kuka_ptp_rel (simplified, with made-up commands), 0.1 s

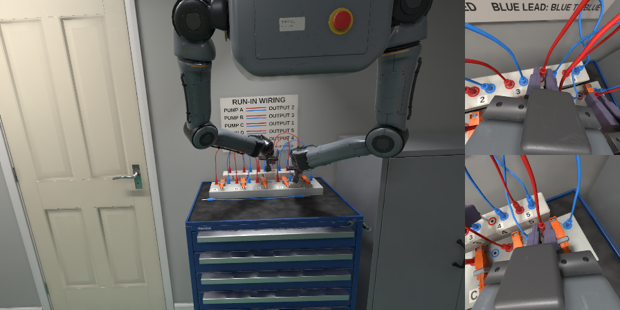R joints 5 10 -48 79 46 -35 23, 526 -143 99, 79 -19 -58, -23 -97 1, 13. L joints 24 10 -59 70 12 -31 35, 598 -22 134, 77 -30 -57, -36 -93 0, 13. Torso joints 780. Base. Camera -602 157 463, 97 2 -23, 1 -100 -5

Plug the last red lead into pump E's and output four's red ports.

R: PTP_REL {A1 0.06, A2 0.00, A3 0.03, A4 -0.03, A5 -0.04, A6 -0.01, A7 0.01}
R: GRIP(0.0)
L: PTP_REL {A1 0.12, A2 -0.17, A3 0.02, A4 -0.23, A5 -0.02, A6 0.05, A7 -0.01}
L: GRIP(0.0)
